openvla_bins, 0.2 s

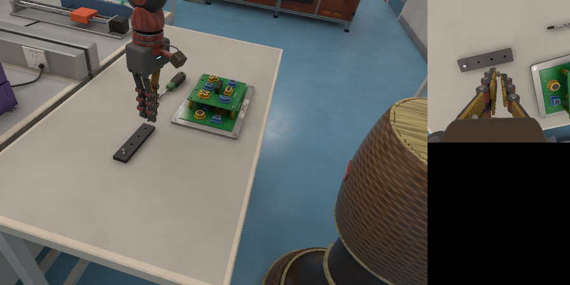R -157 -78 737, -11 75 65, 49 -53 69, 8. Camera 531, 11 -75 -65

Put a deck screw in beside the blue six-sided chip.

154 106 144 133 83 91 11
